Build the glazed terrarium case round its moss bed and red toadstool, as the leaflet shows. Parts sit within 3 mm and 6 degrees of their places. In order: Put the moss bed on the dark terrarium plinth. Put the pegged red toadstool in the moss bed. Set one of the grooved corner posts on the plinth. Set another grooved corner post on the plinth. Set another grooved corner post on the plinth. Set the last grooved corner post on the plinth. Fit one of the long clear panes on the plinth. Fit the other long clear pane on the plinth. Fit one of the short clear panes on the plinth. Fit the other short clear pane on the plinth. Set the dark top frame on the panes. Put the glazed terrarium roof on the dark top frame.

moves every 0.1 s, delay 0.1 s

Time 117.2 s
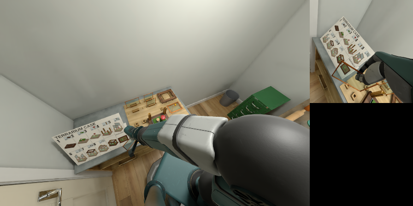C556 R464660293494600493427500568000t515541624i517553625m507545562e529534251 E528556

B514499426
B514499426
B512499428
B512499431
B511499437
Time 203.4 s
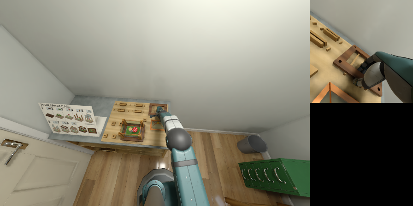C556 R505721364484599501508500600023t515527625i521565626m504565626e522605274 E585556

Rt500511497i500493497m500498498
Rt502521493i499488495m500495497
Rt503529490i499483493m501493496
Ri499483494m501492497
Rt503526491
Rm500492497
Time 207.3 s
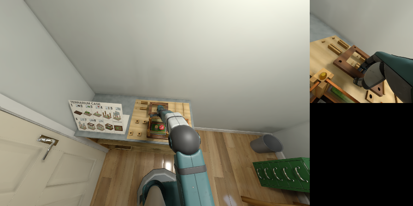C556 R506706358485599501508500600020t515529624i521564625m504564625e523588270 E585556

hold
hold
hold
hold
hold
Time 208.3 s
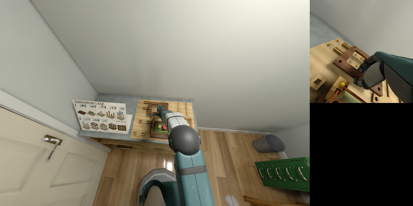C556 R506701358485599501508500600020t515529624i521564625m504564625e523584269 E585556

R501458496
R502461484
R503470468
R505482454501500500500
R507491445
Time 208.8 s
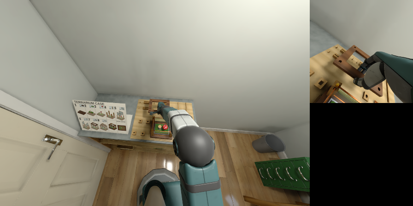C556 R507684349484599502508499600020t515529624i521564625m504564625e524566259 E585556

R508497442500501500500
R507498442500501501500
R506498446
R506499454500500500500
R504505469500500500500
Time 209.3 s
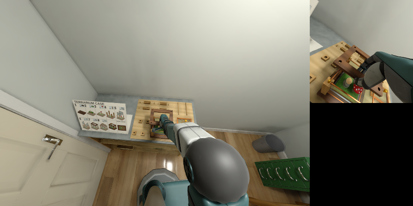C556 R511683318484599504509498600020t515529624i521564625m504564625e525553248 E585556

R502510484
R500508494
hold
hold
hold
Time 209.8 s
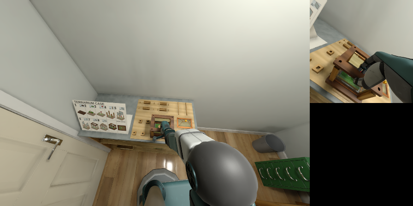C556 R511685313484599503509498600020t515529624i521564625m504564625e525553249 E585556

hold
hold
hold
R501501500
R502503500501500500500
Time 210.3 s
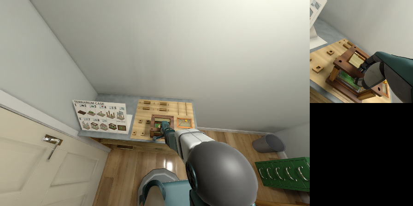C556 R511686313484599503509498600020t515529624i521564625m504564625e525553249 E585556

R501503500
R500503500
R500503500
R501503500
R501503500
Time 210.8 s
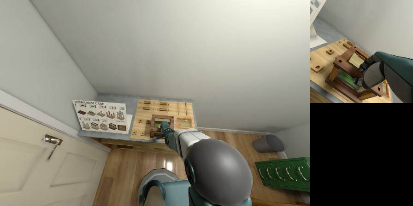C556 R512687314484599504509497600020t515529624i521564625m504564625e525555250 E585556

R500503500
R500503500
R500503500
R500503499
R500503499
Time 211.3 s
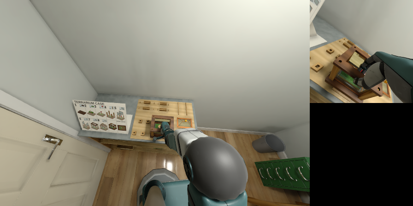C556 R512689313484599504509497600020t515529624i521564625m504564625e525556252 E585556

hold
R500501500
R501501500
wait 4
Rt501513497i500491498m500496499
R500501500t500499500i500499500m500499500
Rt500498500i500502500m500502500
Rt500496500i500504500m500504500
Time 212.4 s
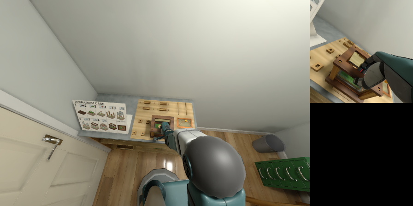C556 R512690314484599504509497600023t516527624i521564626m504565625e525557252 E585556

Rt500491500i500511500m500511500
Rt500490500i500511500
Rt500494500i500507500
Rm500502500
hold
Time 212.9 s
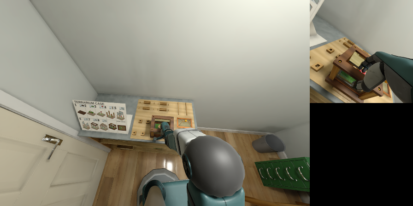C556 R512690314484599504509497600043t515518624i521576626m504576625e525557252 E585556

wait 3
R500496499
R500490500t500505500i500495500m500495500
R501480500t500509499i500493499m500497499
R506474503500500499500t500505500i500495500m500496500
R523484512499502497500t500511498i500492498m500496499
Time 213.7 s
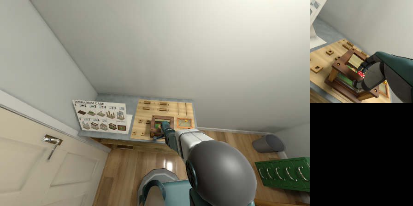C556 R514682315485599504509497600031t515524624i521570625m504572625e526552247 E585556

R541497523499504496500t500498500i500499500m500501500
R551505529499505495500t500498500i500501500m500499500
R553506529499504494500i500504501
R553506528499503494500
R554506528499503494500
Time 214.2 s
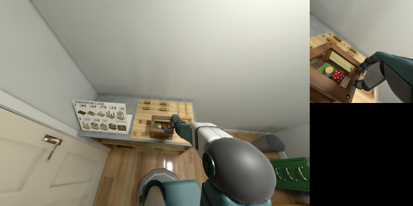C556 R537684328493600503516498599032t515523624i521570625m504570625e537557252 E585556

R555507529499503495500
R554507529498502495500
R550511526498502495500
R543517522499501496500
R528527514
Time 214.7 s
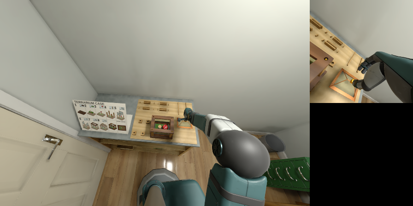C556 R565691343502600499520501598032t515523624i521570626m504570625e548568260 E585556

R514535506500500498500
R504533501
R501524499
R500513498
hold
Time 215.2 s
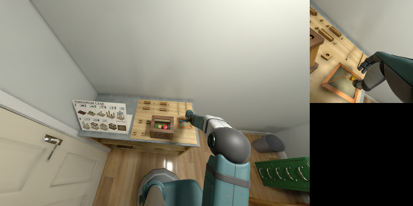C556 R567704344503600499519500598032t515523624i521570626m504570625e551579265 E585556

hold
hold
hold
R500509500
R499518501
R499519501
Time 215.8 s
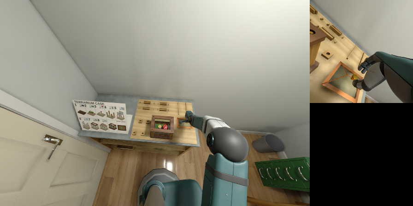C556 R567707344503600499519500598032t515523624i521570626m504570625e551582267 E585556

R500514500
R500507499
hold
hold
Rt500504500i500495500m500496500
R500500500
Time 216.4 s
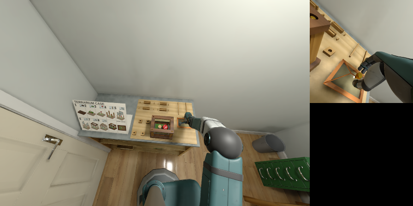C556 R567711344503600499519500598031t515524624i521570626m504570625e551585268 E585556

Ri500494500m500496500
Rt500503500i500494499m500496500
Rt500503501i500494500m500496501
Ri500495500m500496500
Rt500504500i500496500m500495500
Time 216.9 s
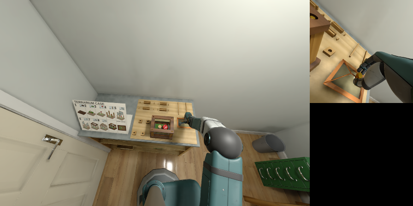C556 R567711344503600499519500598019t516529624i521561625m504564626e552585268 E585556

Rt499505500i500495500m500494500
Rt499506500i500495500m500495500
Rt499500500i500499500m500495500
Rt500504499i500497499m500499499
Rt501510496i499494497m500497498
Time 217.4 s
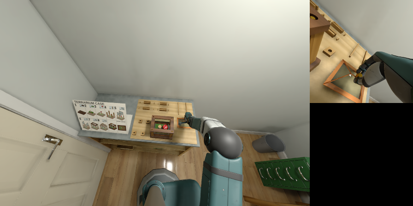C556 R567711344503600499519500598012t515531625i521557626m504558626e551585268 E585556

Rt502517495i499491497m500496498
Rt501513496i499493497m500496498
Ri500492497
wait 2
R500492500
R500482499
R498467494
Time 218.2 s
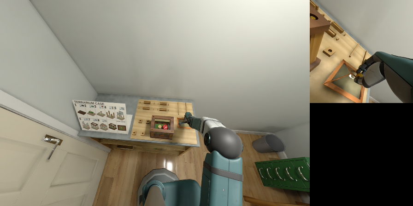C556 R567709344503600499519500598009t515533624i522556625m504558625e551582267 E585556

R497455488m501495498
R496445483t502514496i499491497
R495440481t502515495m501494497
R495442481t502516495
R495448483i499491496
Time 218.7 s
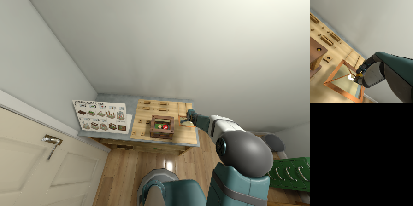C556 R565683337503600500519500598009t515533624i522556625m504558625e548559253 E585556

R496461487
R498473491500501501500
R499486496
R500495499499500500500
hold
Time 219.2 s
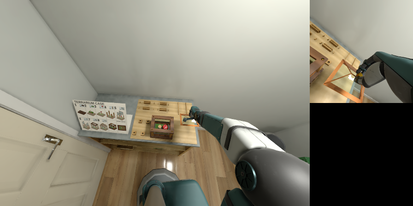C556 R563668332503600500520500598009t515533624i522556625m504558625e546551245 E585556

hold
R501500499
B493500500
B480500499
B466500498
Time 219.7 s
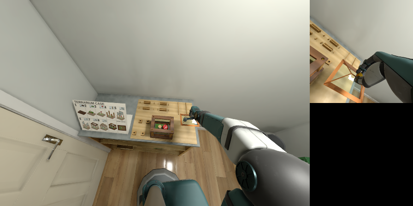C556 R563668332503600499520500598009t515533624i522556625m504558625e543551244 E585556

B454500497
B445500496
B439500494
B437500494
B440500494
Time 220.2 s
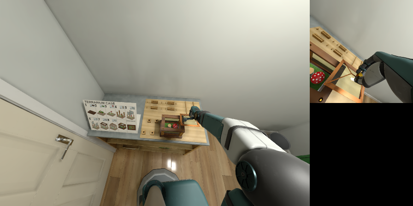C556 R564668332503600499520500598009t515533624i522556625m504558625e542551244 E585556

B445500495
B453500496
B464500497
B477500498
hold
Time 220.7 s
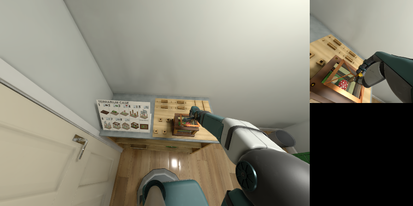C556 R564668332503600499520500598009t515533624i522556625m504558625e546551245 E585556

R502500500
hold
hold
hold
hold
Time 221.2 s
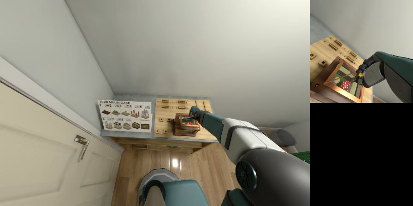C556 R564668332503600499520500598009t515533624i522556625m504558625e546551245 E585556

hold
hold
hold
hold
hold
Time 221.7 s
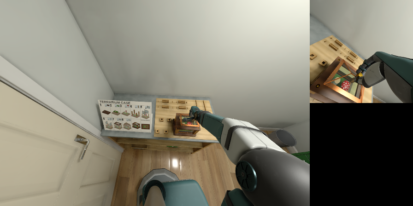C556 R564668332503600499520500598009t515533624i522556625m504558625e546551245 E585556

hold
R499501502501499499500
R499504504
R499512503501499499500
R500517501
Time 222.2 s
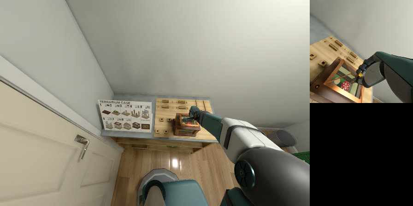C556 R564670333504600500519499598009t515533624i522556625m504558625e546552247 E585556

R500513500
R500506500
R500503499
R500502499
R500502500
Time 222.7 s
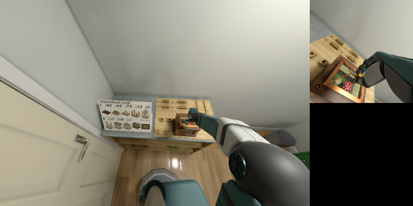C556 R563675333504600500518499598009t515533624i522556625m504558625e547555249 E585556

R500502500
R500503500
R499502500
R499501500t503516495i498491497m500493497
R500501500
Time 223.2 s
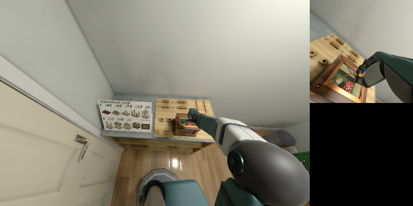C556 R563676333504600500518499598009t515533624i522556625m504558625e547555250 E585556

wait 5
Rt501508498i500495499m500497499
Rt499500500i500499500m500499500
Rt500498500i500502500m500502500
R500501499t500496500i500504500m500504500
Rt500491499i500512499m500511499
